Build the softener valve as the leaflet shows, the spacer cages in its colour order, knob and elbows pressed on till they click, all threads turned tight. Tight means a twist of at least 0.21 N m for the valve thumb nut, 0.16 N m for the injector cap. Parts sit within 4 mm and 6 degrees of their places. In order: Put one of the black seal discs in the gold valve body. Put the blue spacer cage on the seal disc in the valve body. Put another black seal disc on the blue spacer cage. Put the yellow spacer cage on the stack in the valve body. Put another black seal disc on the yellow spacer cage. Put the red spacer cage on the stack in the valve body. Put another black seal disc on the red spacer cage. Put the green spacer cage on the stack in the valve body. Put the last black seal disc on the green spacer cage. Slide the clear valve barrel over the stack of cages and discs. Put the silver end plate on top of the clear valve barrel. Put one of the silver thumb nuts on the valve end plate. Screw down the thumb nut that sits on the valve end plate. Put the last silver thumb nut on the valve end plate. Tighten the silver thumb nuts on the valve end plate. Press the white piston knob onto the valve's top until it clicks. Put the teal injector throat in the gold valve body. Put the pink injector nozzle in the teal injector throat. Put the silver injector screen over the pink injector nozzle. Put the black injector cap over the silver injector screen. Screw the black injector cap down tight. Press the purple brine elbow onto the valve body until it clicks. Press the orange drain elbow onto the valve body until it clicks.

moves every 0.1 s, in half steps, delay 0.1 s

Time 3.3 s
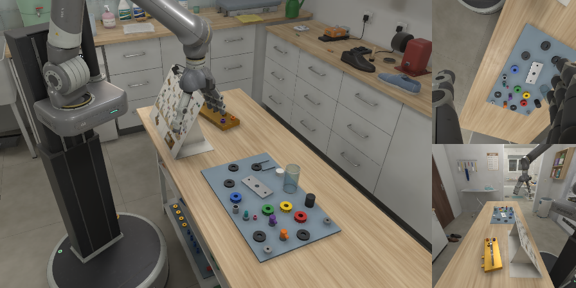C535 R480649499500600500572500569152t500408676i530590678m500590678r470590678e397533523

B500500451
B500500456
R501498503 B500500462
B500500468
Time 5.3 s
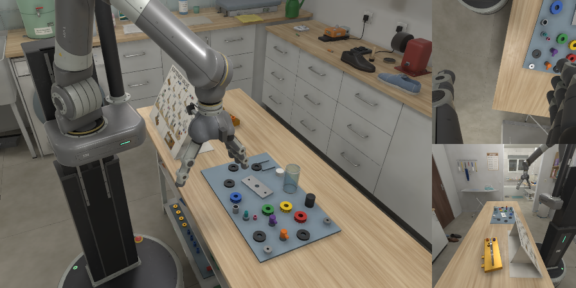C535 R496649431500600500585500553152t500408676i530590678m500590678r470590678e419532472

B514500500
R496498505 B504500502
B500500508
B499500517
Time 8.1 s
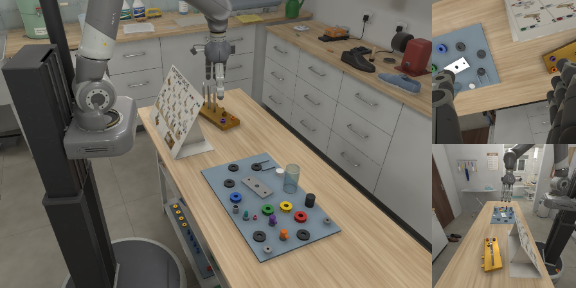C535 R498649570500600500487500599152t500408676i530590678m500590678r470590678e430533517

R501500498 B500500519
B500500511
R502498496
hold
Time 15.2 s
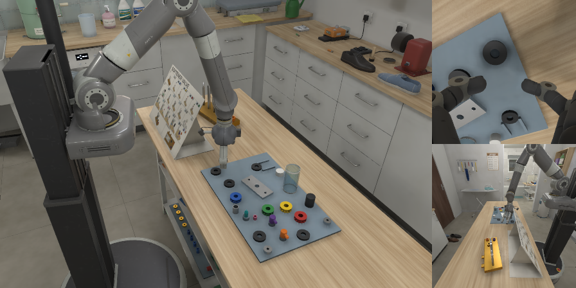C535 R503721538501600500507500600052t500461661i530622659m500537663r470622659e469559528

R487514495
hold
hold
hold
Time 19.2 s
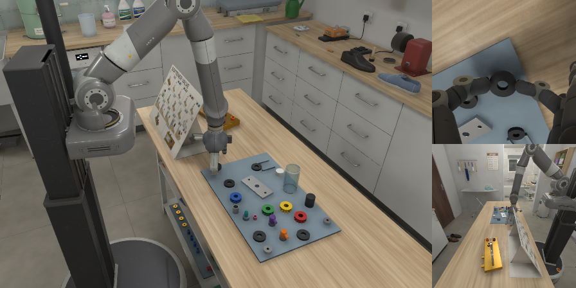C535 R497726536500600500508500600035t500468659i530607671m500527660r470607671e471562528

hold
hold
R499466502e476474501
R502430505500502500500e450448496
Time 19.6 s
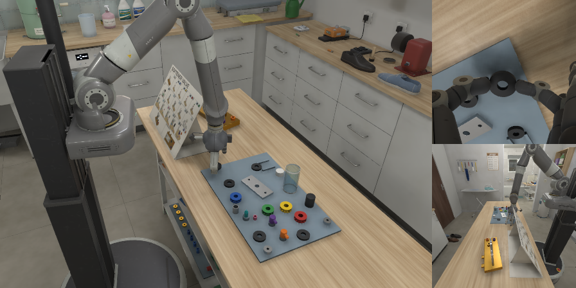C535 R497725536500600500508500600035t500468659i530607671m500527660r470607671e469559528

R505404513500504500500t500510495i500499500m500488495r500499500e429434494
R512392522499506502500t500512494m500485494e419436497
R521390539499510502500t500514493i500498501m500483492r500498501e422446505
R527398555499512502500t500515492i500495503m500480491r500495503
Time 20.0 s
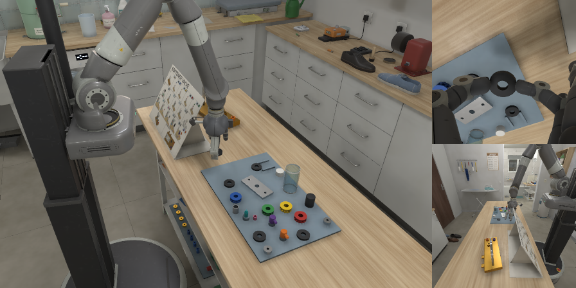C535 R499703539500600500512500599035t500468658i530606671m500527660r470606671e453545527

R534410570499514502500t500517492i500494503m500478490
R543424580497516501500t500518491i500496502m500476488
R548442593497518503500t500519490i500498501m500474487
R551458601498520504500i500497501
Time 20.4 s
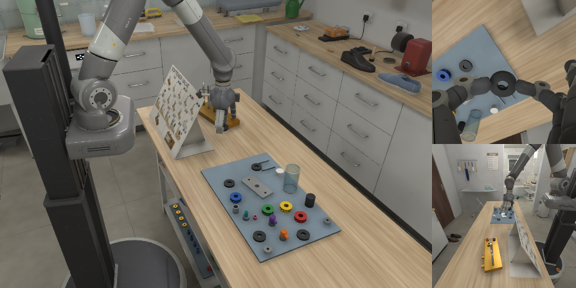C535 R507685555500600499523501597035t500469659i530600674m500527659r470601674e446543532

R552470606499522502500m500474488
R548478609500522500500
R538484613500522500500i500497501
R530488616500522500500
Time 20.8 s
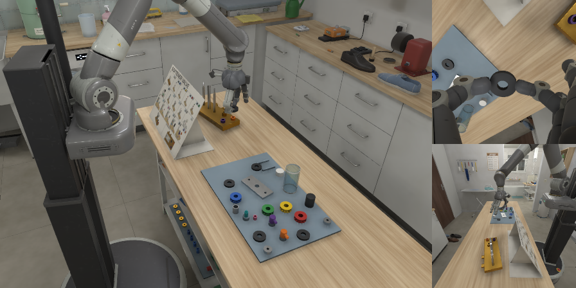C535 R517678579498600498539503592034t500469659i530597675m500527660r470601674e450551544

R518490618500522500500
R506492617500520500500e502548564
R489496616500520500500e494548562
R475502617500522500500e491546559
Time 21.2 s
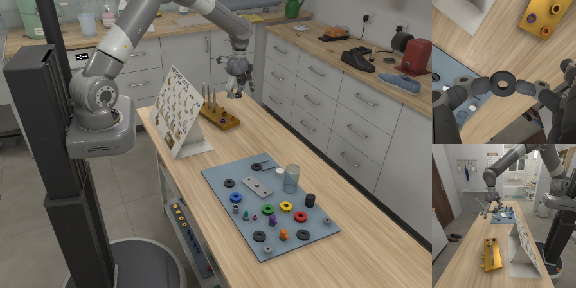C535 R519676608496600497556504583034t500469659i530595676m500527660r470601674e451562558

R462506612502520501500e486542555
R453508608502520501500
R445510603500520500500
R437512600500518500500
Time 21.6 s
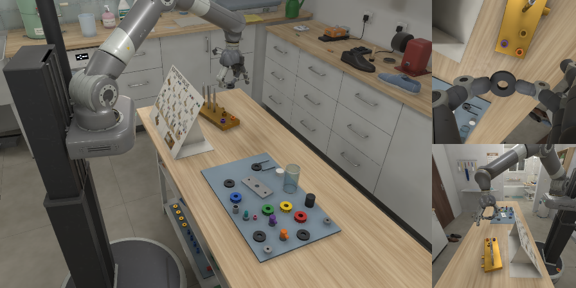C535 R511678630495600497567505574034t500469659i530595676m500527660r470601674e447572570

R435516599502516501500
R434520596502516501500
R438528593502514501500
R440538588502512501500
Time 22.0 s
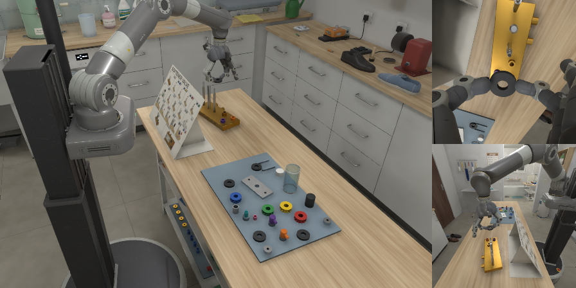C535 R495683654495600498577506563034t500469659i530595676m500527660r470601674e442584581

R456542564502510501500
R476542538
R492524514502502501500
R499506502i500499501m500477489
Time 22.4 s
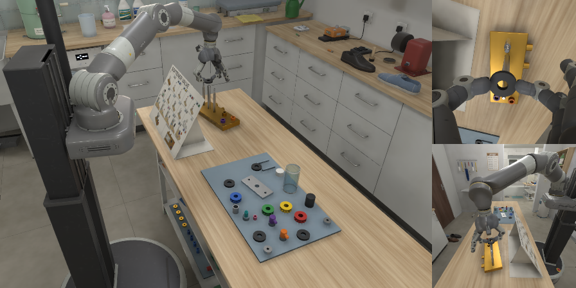C535 R488691664494600498580506560034t500469659i530595676m500527660r470601674e440594586

Rt500517491i500498501m500479491r500499500
Rt500513493i500496502m500485494r500498501
R501502498t500511494i500497501m500488496r500497501
R505512498i500499500r500497501
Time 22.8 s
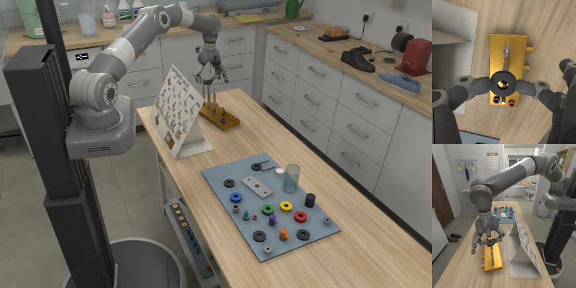C535 R488691664494600498580506560034t500469659i530593677m500527660r470600675e440594586

R509522495i500501499
R506532496i500502499r500498501
R503542499t500510495r500497501
R503560499t500509497i500502500m500485493
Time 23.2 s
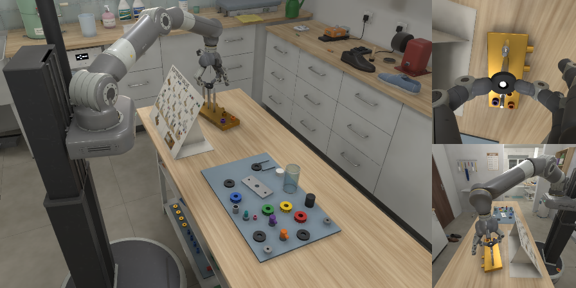C535 R489696663494600498580506560032t500471657i530593677m500526661r470596676e441597586

R505578498t500511496m500483491r500499500
R505582498t500512495m500480489
R503574497t500514494m500478488
R503556497t500516492m500476486
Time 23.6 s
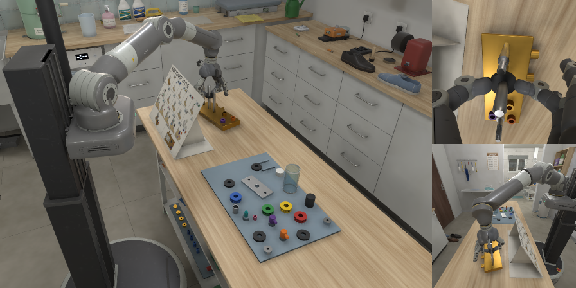C535 R489712663494600498580506560032t500471658i530595677m500526660r470595676e443608588

R503540497t500518491m500474485
R503520497
R503506497
hold
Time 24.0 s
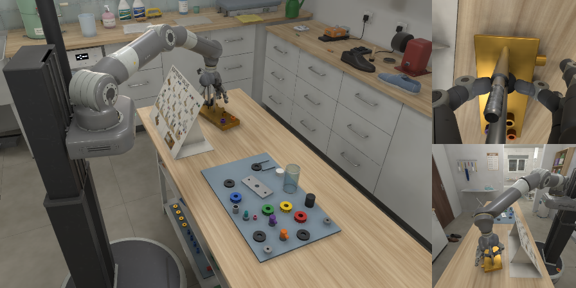C535 R489719663494600498580506560032t500471659i530595677m500526660r470595676e444611588

hold
Rt500509496m500486494
R503498497t500501500m500499500
Rt500498500m500501500
Rt500497500m500503500
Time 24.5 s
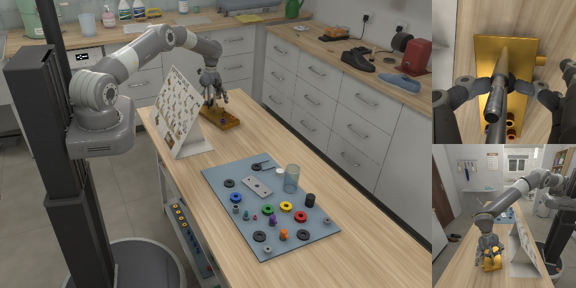C535 R489719663494600498580506560032t500470659i530595677m500525661r470595676e444611588

R500498500t500496500m500505500
R497494501t500492502i500512493m500511503r500512494
R498480499t500492503i500520488r500517491
R500466500t500494502i500522486m500506502r500517490
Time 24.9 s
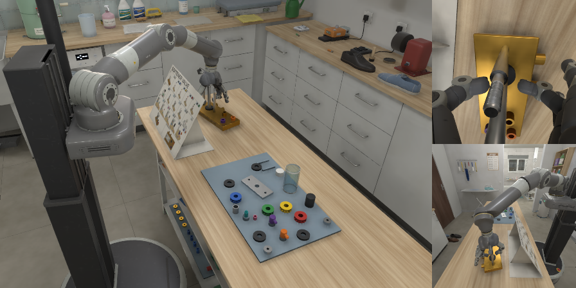C535 R489718663494600498580506560047t500464660i530604672m500535663r470604672e444609588

R500472500t500497501i500518488r500516489
Rt500499500i500512491r500514489
Rr500511492
Ri500503497
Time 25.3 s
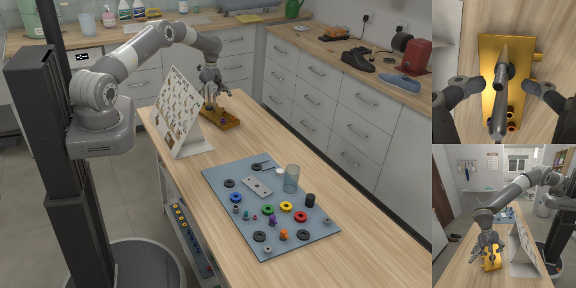C535 R489714663494600498580506560052t500461661i530623659m500536663r470622659e443607588

Rr500503498
Rt500494506i500503497m500507506
Rt500479514i500504496m500524514
Rt500459516m500536515
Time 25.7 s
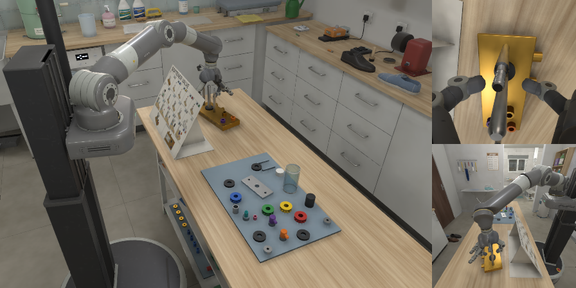C535 R489714663494600498580506560079t500449671i530622660m500552674r470624658e443607588

Rt500458510m500540509r500501499
Rt500466502
Rm500518499
Rt500492498
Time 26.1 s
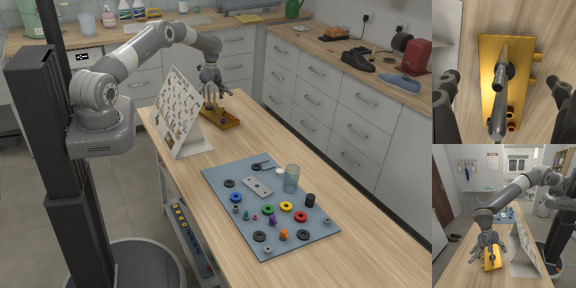C535 R489714663494600498580506560152t500410677i530622660m500586679r470623658e443607588

Rt500497499
R501496498
R504482491500502500500
R508468480500506500500
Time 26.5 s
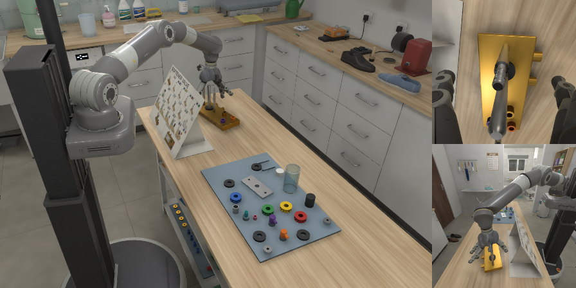C535 R489713662494600498580506559152t500407676i530622660m500591678r470623658e443605588

R520472447500516500500e495436485
R531484415500528500500t500505500i500503497m500496500
R539492395500538500500t500513500m500488500
R542498383500544500500
